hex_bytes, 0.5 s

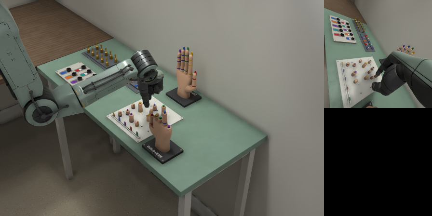R -50 934 1284, 1 100 0, 20 0 98, 13, tips 19 33 148, 21 79 150, 8 52 89, -13 49 79. Base. Camera 1066, 0 60 80, 100 0 0

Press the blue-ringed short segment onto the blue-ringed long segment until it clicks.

7F3B6AA9281680C3F7E36800800800800800800800800800800800800800800800
